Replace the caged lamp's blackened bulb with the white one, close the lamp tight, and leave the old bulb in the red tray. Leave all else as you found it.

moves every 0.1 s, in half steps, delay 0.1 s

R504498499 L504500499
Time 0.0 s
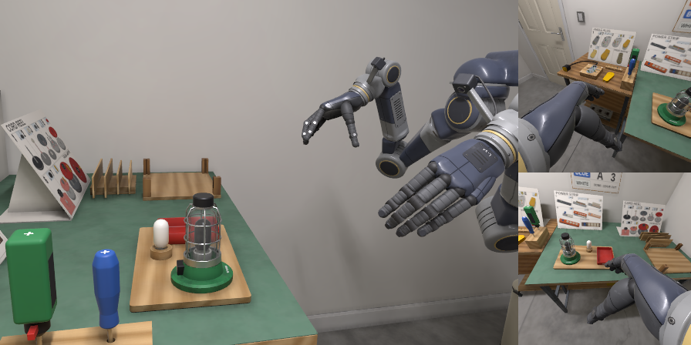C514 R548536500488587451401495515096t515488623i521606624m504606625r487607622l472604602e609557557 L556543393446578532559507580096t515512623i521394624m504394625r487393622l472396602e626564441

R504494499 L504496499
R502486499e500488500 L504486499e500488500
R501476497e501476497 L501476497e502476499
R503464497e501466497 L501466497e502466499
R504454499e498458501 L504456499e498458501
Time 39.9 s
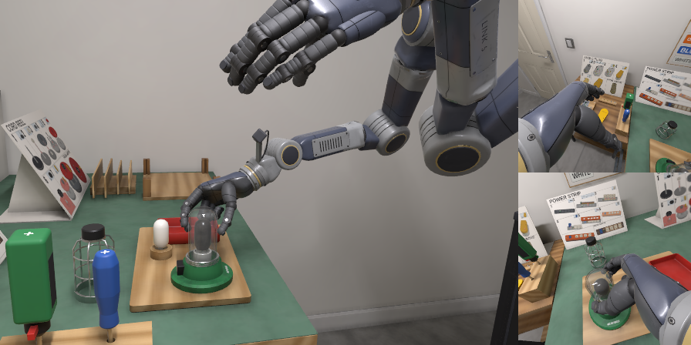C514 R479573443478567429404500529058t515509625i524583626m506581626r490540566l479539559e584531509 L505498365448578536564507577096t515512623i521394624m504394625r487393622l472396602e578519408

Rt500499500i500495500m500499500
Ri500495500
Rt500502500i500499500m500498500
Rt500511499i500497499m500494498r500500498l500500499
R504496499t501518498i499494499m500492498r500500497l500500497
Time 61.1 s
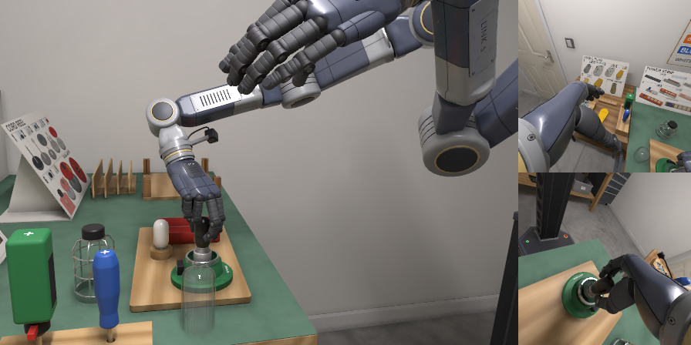C514 R478574442500600499569500428036t515521624i524572626m506572625r490542558l478540553e524503486 L505498365448578536564507577096t515512623i521394624m504394625r487393622l472396602e578519408

R504494499r500499505l500500502
R502494499500530500500e515504531
R502496499502574499500
R504500501502602499500r500500501l501500502
R504498501501610502500r500500501e586546585
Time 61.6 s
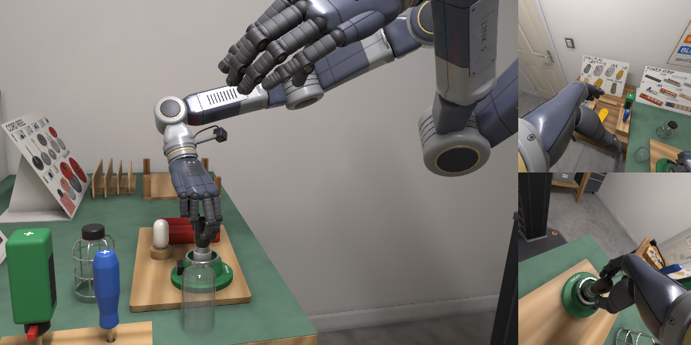C514 R478574442500600501548500412037t515521624i524573626m506573625r490540565l478539557e529506494 L505498365448578536564507577096t515512623i521394624m504394625r487393622l472396602e578519408

R504496499501608502500
R505498496498602501500l500500501
R504498494498596501500l500500501e572546520
R503498495501590502500
R501498496501588502500
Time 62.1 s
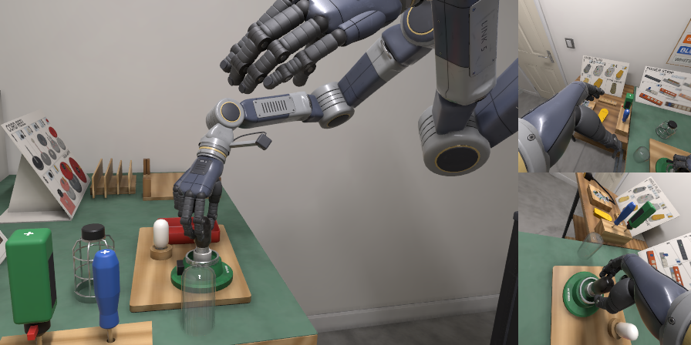C514 R478574442500600500454501411037t515521624i524573626m506573625r490540566l479539559e551518510 L505498365448578536564507577096t515512623i521394624m504394625r487393622l472396602e578519408

R501498497500592500500
R504498499500594500500
R502498499503600501500
R502500499502606499500
R504502499502610499500e474522422
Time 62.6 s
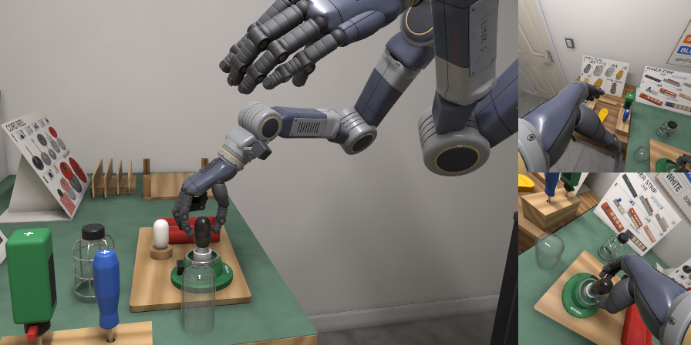C514 R478573442500600499401500489037t515521624i524573626m506573625r490540566l479539559e562534495 L505498365448578536564507577096t515512623i521394624m504394625r487393622l472396602e578519408

R504504501504612499500
R503504501504612499500t500504500i500493499m500495500
R504506501504612499500e422478425
R506504498504586499500i500494499m500495500
R506500498502542499500t500498500i500495500m500495500
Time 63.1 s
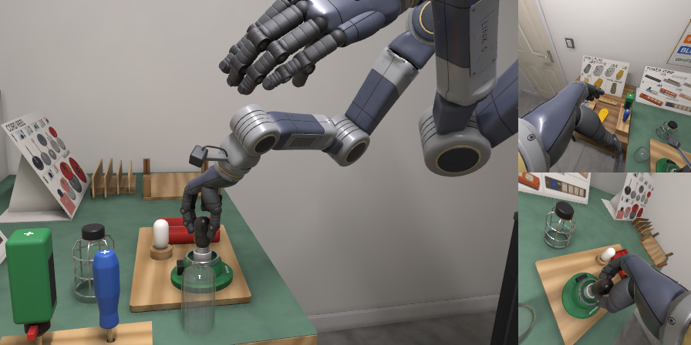C514 R478574442500600499433500574031t515523624i524568625m506569625r490540566l479539559e550532479 L505498365448578536564507577096t515512623i521394624m504394625r487393622l472396602e578520408

Rm500495500
Rt501504500i499499500m500498499
Rt501512498i499497499m500496498r500500497l500500498
Rt501517497i498495498m500494497l501500497
R503500497501494497500t501514497i499493498r500500497
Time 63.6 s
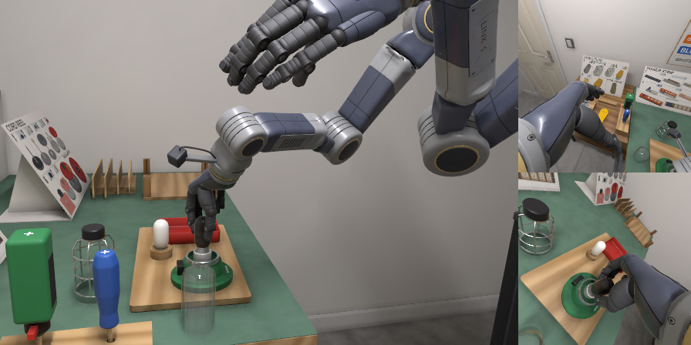C514 R478574442500600500448500585027t515524624i524566625m506566625r490540565l479539559e547531476 L505498365448578536564507577096t515512623i521394624m504394625r487393622l472396602e578520408

R502500499499458498500t500514496i499491497m499491497r500500497l501501498
R502498499499414498500t500514497r500500497l500500498e552518560
R504498501500394500500i499491498r500500497l500500498
R504498501498390501500r500500497l500500498e567512566
R504498499498390501500
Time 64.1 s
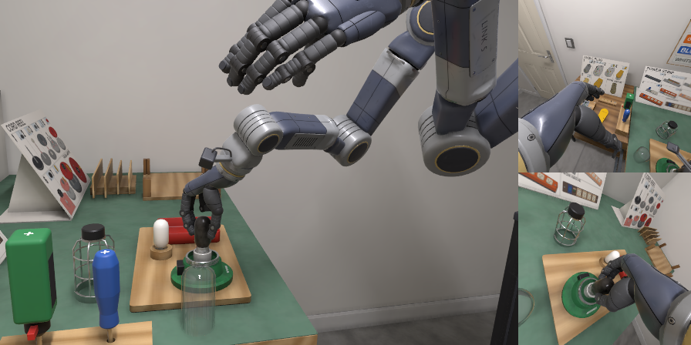C514 R478574442501600500412501547025t515525624i524565625m506565625r490540561l479540555e556534486 L505498365448578536564507577096t515512623i521394624m504394625r487393622l472396602e578519408

R504498499500390500500r500501497l500501498e526480571
R504498499500394500500
R504500499498400501500e474444574
R504500501498404501500r499501499l500501499
R504500501497410499500
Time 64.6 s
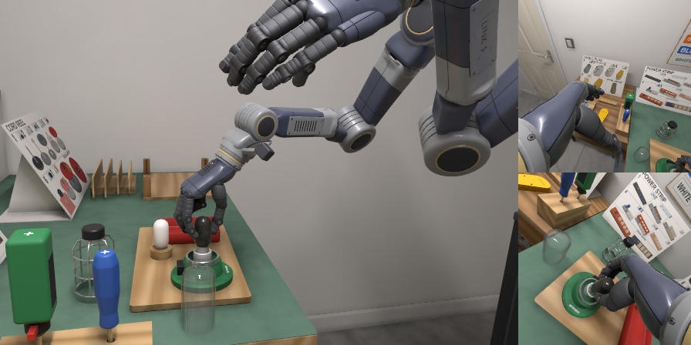C514 R478574441500600501413501450025t514525624i524565625m506566625r490541557l479541552e560527505 L505498365448578536564507577096t515512623i521394624m504394625r487393622l472396602e578519408

R503500501499412498500
R503500501499410498500r500502499
R503500501497408499500
R503500501497402499500
R503500501500394500500
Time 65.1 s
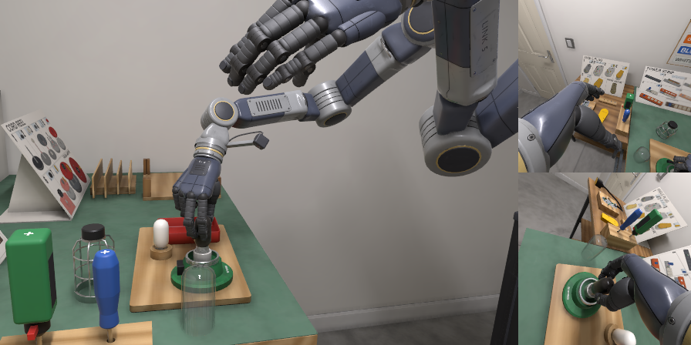C514 R478574442500600501490500401025t514526624i524565625m506566625r490543556l478542551e541513505 L505498365448578536564507577096t515512623i521394624m504394625r487393622l472396602e578519408

R502500499500390500500
R502498499499390498500t501513497i498493498m500493498e410446397
R502498499499422498500t500506499i499497499m500497499
R502498499500468500500t500499500i500501500m500501500
R502498499500492500500t499498500i501501500m500502500
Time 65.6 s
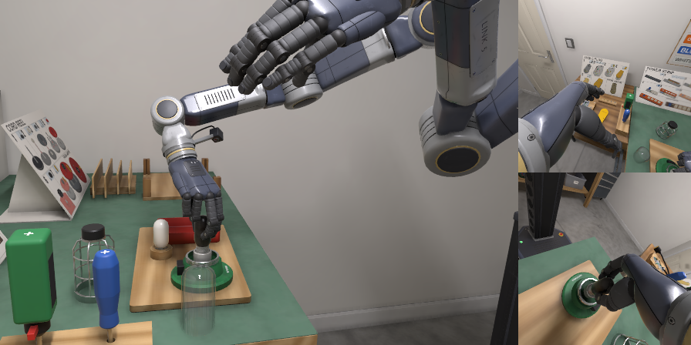C514 R478574442499600500567500426025t515526624i524566625m506566625r490543556l478542551e525504488 L505498365448578536564507577096t515512623i521394624m504394625r487393622l472396602e578520408

Rt499497500i500502500m500503500
Rt499496500i500503500m500504500
Rt500497500i500506500m500505500r500499502l500499502
Ri500504500r500498506l500499503
Rm501502500r500499504
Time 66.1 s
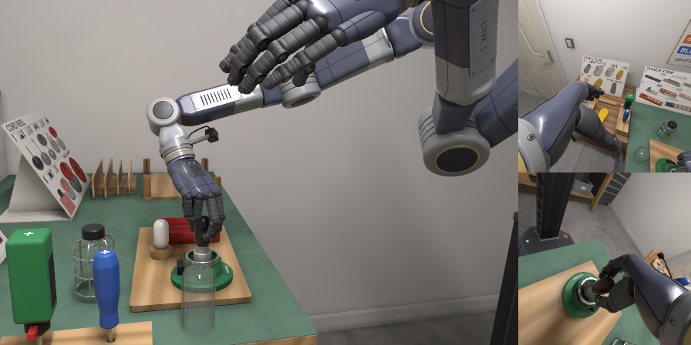C514 R478574442499600499569500428035t514521624i524571626m506571625r490543556l478541552e525503487 L505498365448578536564507577096t515512623i521394624m504394625r487393622l472396602e578520408

Ri499500500r500497504l501499505
Rr500498504l501499504
R504496499l501499504
R504494499500502500500l500500502
R504494499500534500500r500500502l500500501
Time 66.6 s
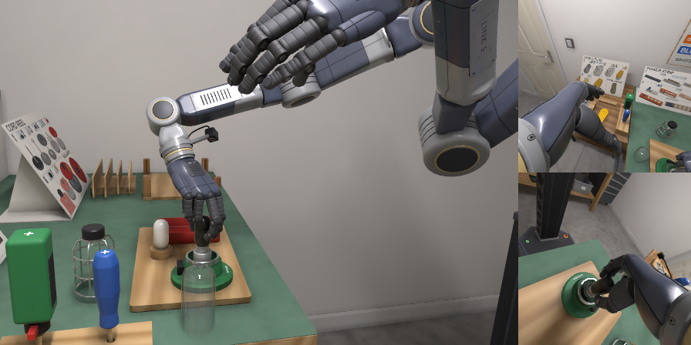C514 R478574442500600499569500428037t514521624i524573626m506573625r490539564l479539558e524503487 L505498365448578536564507577096t515512623i521394624m504394625r487393622l472396602e578519408

R504496499502578499500r500501502l500500501e551532576
R504498501502604499500
R504498501501610502500e586544579
R504498499499606503500
R503498497498600501500e579548534
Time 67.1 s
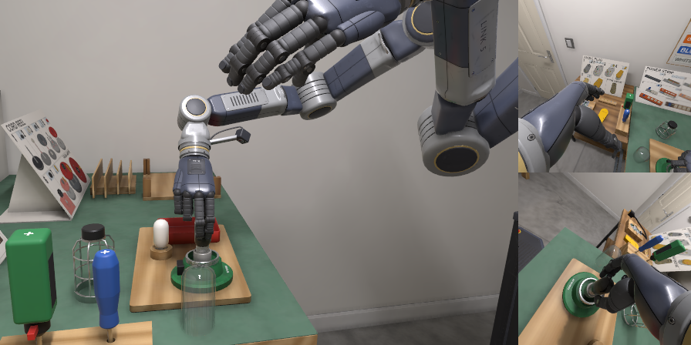C514 R478573442500600501507501400037t514521624i524573626m507573625r490540566l479539560e539511504 L505498365448578536564507577096t515512623i521394624m504394625r487393622l472396602e578519408

R503500495500596500500e572550514
R501498496500592500500
R501498497500590500500
R503498497501592502500
R504498499503594501500
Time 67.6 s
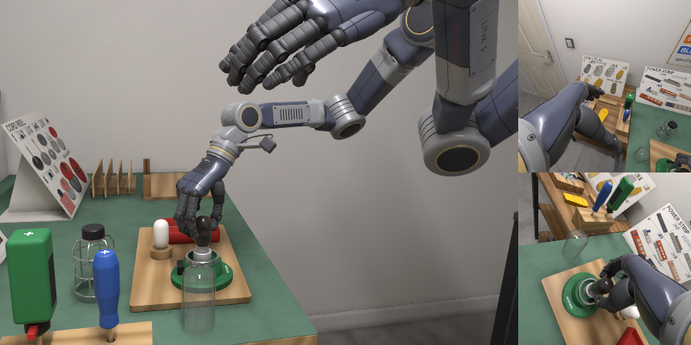C514 R478573442501600500426501433037t514521624i524573626m507573625r490540566l479539560e558524508 L505498365448578536564507577096t515512623i521394624m504394625r487393622l472396602e578519408

R502498499502600499500
R502500499502606499500
R504502499502610499500e469518428
R504504501504612499500t501501500i500499500m500499500
R503504501504612499500t501505500i500495500m500495500e426484432
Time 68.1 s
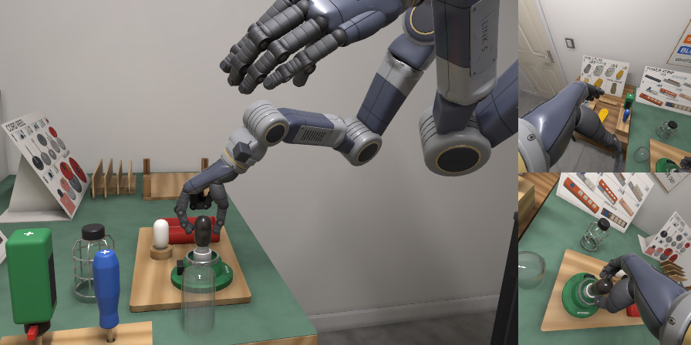C514 R478573442500600499405501532037t514521624i524573626m507573625r490540566l479539560e557535486 L505498365448578536564507577096t515512623i521394624m504394625r487393622l472396602e578520408

R504504499504610499500i500495500
R506502498504582499500t500505500i500494500m500495500
R505500496502538499500t501500500i500494500m500495500
Rt500499500i500499500m500495500
R506500500t501505499i500498499m500498499
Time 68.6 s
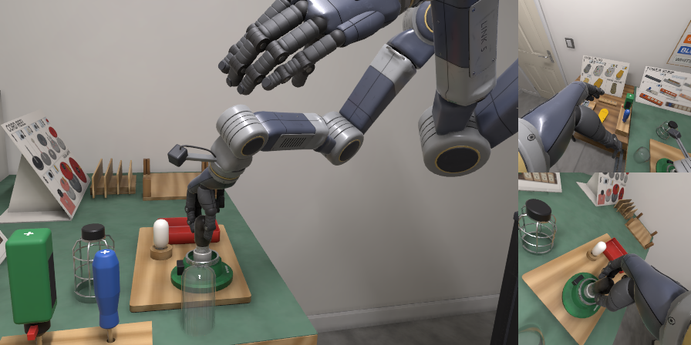C514 R478574442500600500448500585028t515524625i524567626m507568626r490540566l479539560e547531475 L505498365448578536564507577096t515512623i521394624m504394625r487393622l472396602e578519408

Rt501512498i499495499m500496498r500500497l500500498
R504500499501470497500t501517496i499492498m499493497l501500497
R502500499501426497500i499491498m499492497r500500497e541516554
R504500501500398500500t500516496i499490497m499491497r500500497l501501497
R504500501498390501500m500492497r500500497e572516569
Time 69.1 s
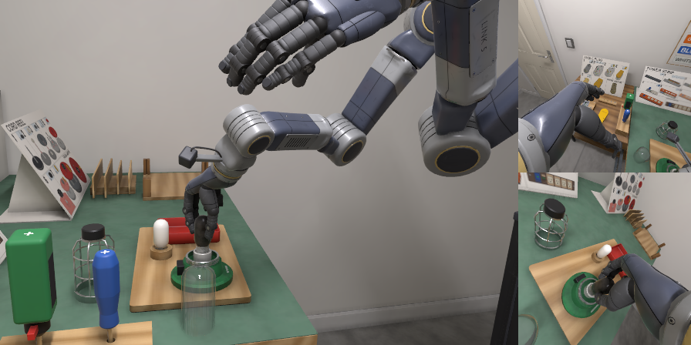C514 R478574442501600501421500561025t515526624i524566626m506566625r490540563l479539557e555534484 L505498365448578536564507577096t515512623i521394624m504394625r487393622l472396602e578520408

R504500501498388501500r500500497l500500498
R504498499500388500500r500500497l500500498e536488568
R504498499500394500500
R502500499498400501500r500501497l500501498
R503500501497404499500
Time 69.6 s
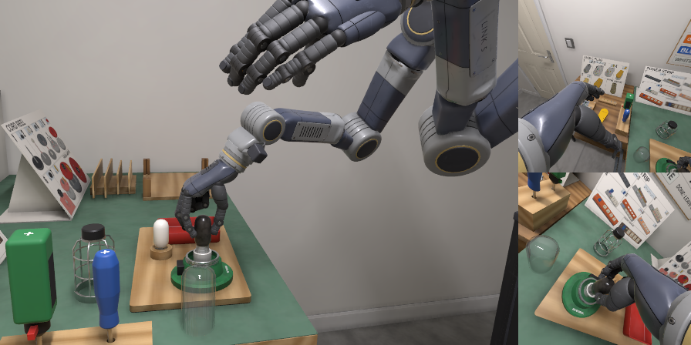C514 R478574442500600501404501473025t515526624i524566625m506566625r490540559l479540554e563532499 L505498365448578536564507577096t515512623i521394624m504394625r487393622l472396602e578519408

R503500501499408498500
R503500501500410500500t501516496r500501499l500501498
R503500501498408501500
R503500501497406499500
R501500502499402498500r499501499
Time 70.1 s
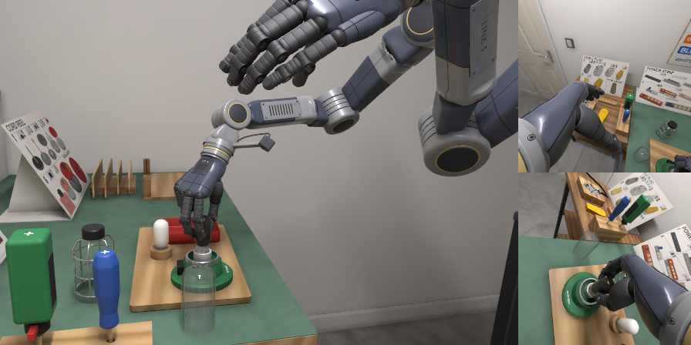C514 R478574442499600501460501408025t515526624i524566625m506566625r490542557l478542551e551518509 L505498365448578536564507577096t515512623i521394624m504394625r487393622l472396602e578519408

R501500502499394498500e407450445
R502498499500390500500
R502498499500388500500
R502498499499414498500t501508498i499495499m500496499
R501498497499460498500t499500500i500499500m500499500
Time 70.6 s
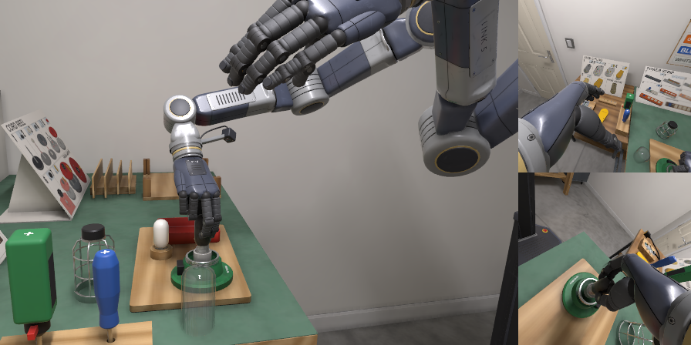C514 R478574442499600500555501417025t515526624i524566625m506566625r490542556l478542551e529506493 L505498365448578536564507577096t515512623i521394624m504394625r487393622l472396602e578520408

Rt500499500i500501500m500502500
R502498499500498500500t499498500i500503500m500503500
R502498499t499497500i500504500m500504500
Rt500496500i500506500m500505500r500499502l500499501
Rt500498500i499504500r501497503l501497503
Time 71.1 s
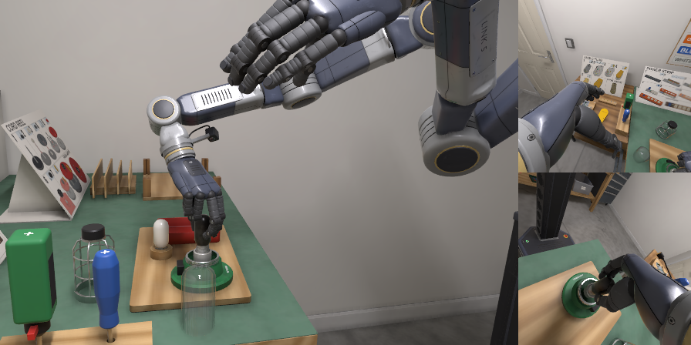C514 R478574442499600499569500428031t515523625i525569626m506569625r490542556l478542551e525504487 L505498365448578536564507577096t515512623i521394624m504394625r487393622l472396602e578520408

Rm500502500r500499506l500499504
Rr500499504l500499503
Rr500500503l500499506
R504496499r500500502
R504494499r500500502l501500504
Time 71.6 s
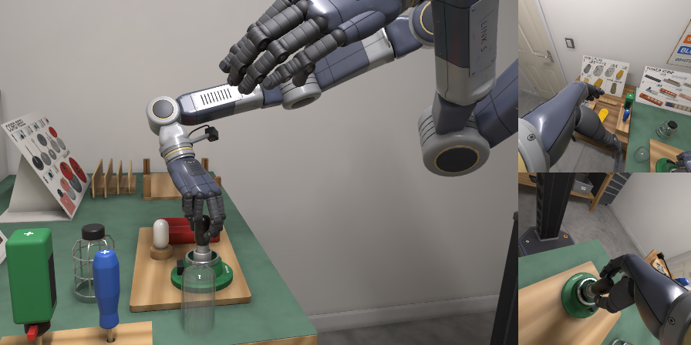C514 R478573442500600499569500428037t515521625i524573626m506573625r490540562l478539556e525504487 L505498365448578536564507577096t515512623i521394624m504394625r487393622l472396602e578520408

R502494499502526499500r500500502e512504523
R502496499502570499500r500500502
R504500501501600502500r500500502e573544589
R504498501501610502500
R506496500500608500500r500500501
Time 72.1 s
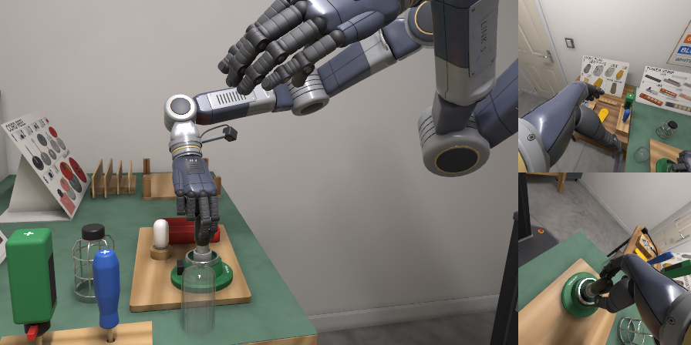C514 R478573442499600501531501405037t515521625i524573626m506573625r490540565l479539560e534509499 L505498365448578536564507577096t515512623i521394624m504394625r487393622l472396602e578519408

R505498496498600501500
R503498495499596503500e575550515
R501498496500594500500
R501498497500594500500
R503500497500594500500
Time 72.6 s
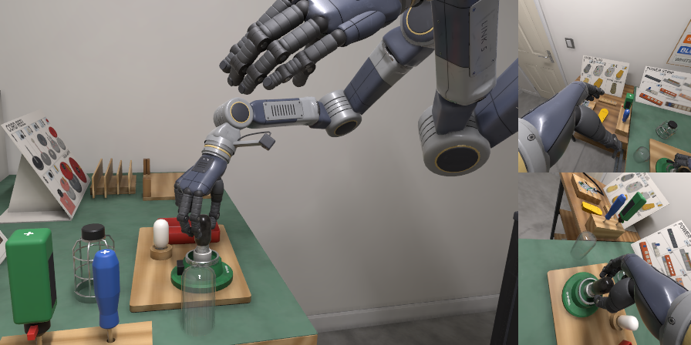C514 R478573442500600501441501420037t515521625i524573626m506573625r490540566l479539560e555522508 L505498365448578536564507577096t515512623i521394624m504394625r487393622l472396602e578519408

R503498497501594502500
R502498499502600499500
R502500499502606499500
R504502499504610499500e470516430
R504504501504612499500
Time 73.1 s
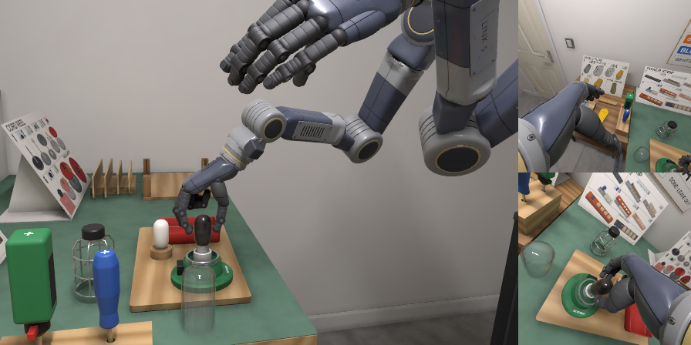C514 R478572441500600499400500510037t515521625i524573626m506573625r490540566l479539560e561535490 L505498365448578536564507577096t515512623i521394624m504394625r487393622l472396602e578519408

R503504501504612499500t500506500i500494500m500495500e427484434
R504506501504610499500
R504502499504586499500t500505500i500494500m500495500
R506500498502542499500t501500500i500494500m500495500
Rt501499500i500499500m500495500
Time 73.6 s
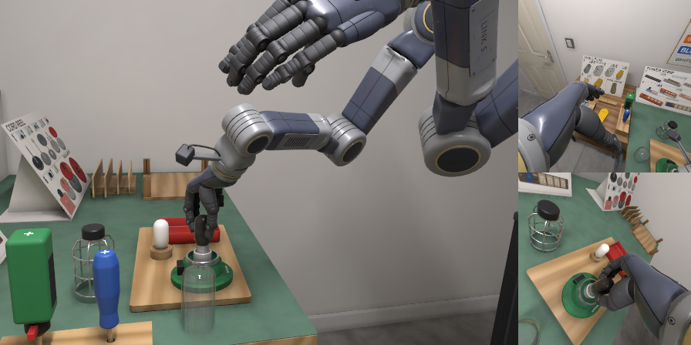C514 R478573442500600500443500582028t514525625i524567626m506568625r490540566l479539560e548532476 L505498365448578536564507577096t515512623i521394624m504394625r487393622l472396602e578519408

Rt501506499i500498499m500498499
R506500498501500497500t501513497i499495498m500497498r500500498l500500498
Rt501517496i499491498m500494497r500500497
R504498499i499491498m500492497l501500497
R503498501500474500500i498490497r500500497
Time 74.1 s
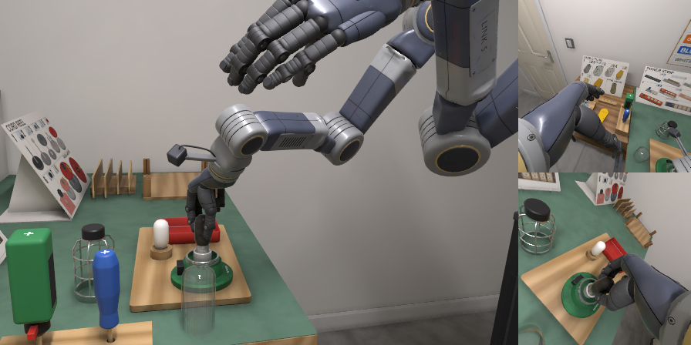C514 R478573442500600500448500585025t515527624i524566626m506567625r490540564l479539558e547531474 L505498365448578536564507577096t515512623i521394624m504394625r487393622l472396602e578519408

R503498501500430500500i498490497r500500497l501501497e541516552
R504498499498400501500t501515496
R504498499497392499500i499491498r500500497l500500498e568518564
R504498499500390500500l500500498
R503498497500388500500r500501497l500500498e539492565
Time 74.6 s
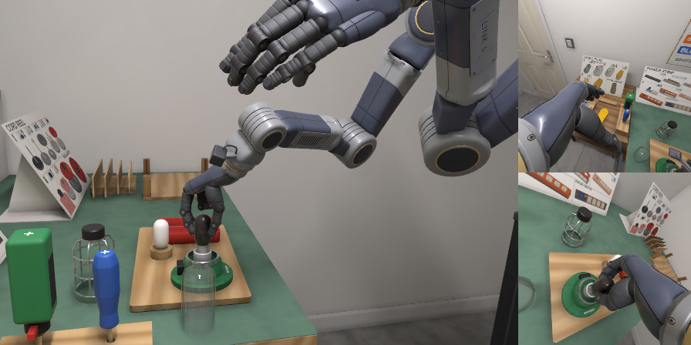C514 R478573442501600500403501526025t516527624i524566626m507567625r490540560l479540554e562536490 L505498365448578536564507577096t515512623i521394624m504394625r487393622l472396602e578519408

R503498497498392501500
R504500499498398501500l500501498e485456575
R504500499498402501500
R504500499499406498500r499501499
R502500499499408498500
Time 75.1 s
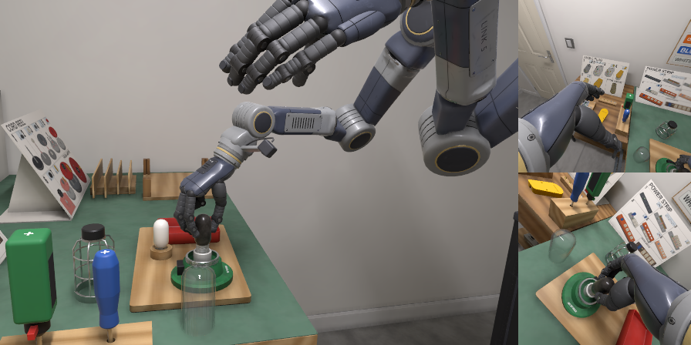C514 R478573442500600501419500441024t515527624i524566626m507567625r490541557l479541552e560527505 L505498365448578536564507577096t515512623i521394624m504394625r487393622l472396602e578519408

R503500501499408498500
R503500501498406501500r500502499l500501499
R502500499498400501500
R502500499499394498500
R502498499499390498500
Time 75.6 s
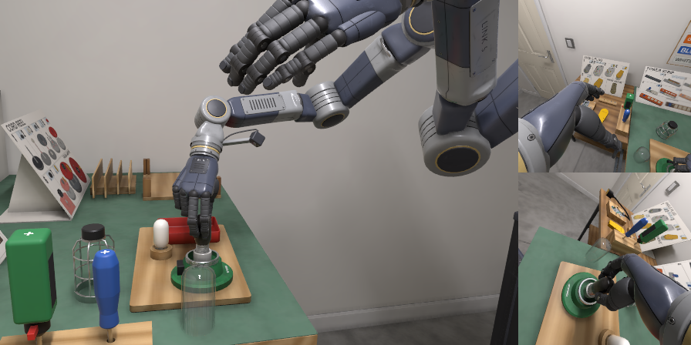C514 R478573442499600500506500400024t515527624i524566626m507567625r490543556l478542551e538512502 L505498365448578536564507577096t515512623i521394624m504394625r487393622l472396602e578520408

R502494499500388500500e407440407
R503490497500414500500
R503490495501460497500
R506494498501490497500
hold
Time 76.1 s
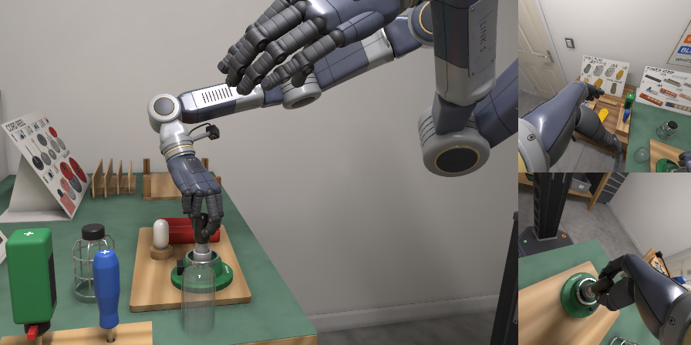C514 R478572442500600499569500427024t515527624i524566626m507567625r490543556l478542551e525503488 L504498365448578536564507577096t515512623i521394624m504394625r487393622l472396602e578520408

hold
hold
hold
R503500495
hold
